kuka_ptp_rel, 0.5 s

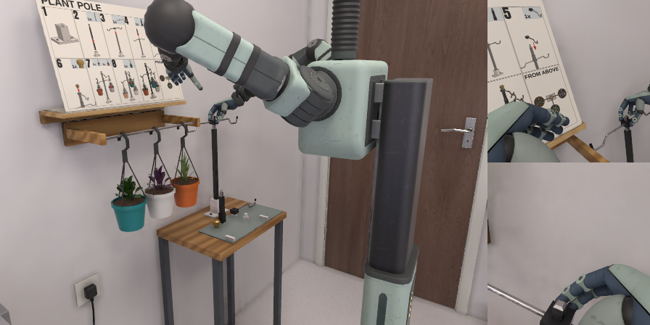R joints 127 43 23 84 -5 -17 -11, 637 -246 1124, 7 65 -76, 100 -9 2, 21, tips 12 23 104, 20 56 105, 5 56 106, -8 35 47. L joints 136 54 61 116 21 -10 -18, 494 63 1288, -4 -70 -72, -92 30 -24, 81, tips 13 10 103, 18 -89 104, 3 -89 105, -11 -90 102. Torso joints 840. Base. Camera -215 917 1333, 50 -82 -26, -85 -52 -1

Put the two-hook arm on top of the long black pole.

R: PTP_REL {A1 -1.78, A2 0.13, A3 0.00, A4 -0.19, A5 -1.09, A6 0.91, A7 -0.61}
R: GRIP(6.4)
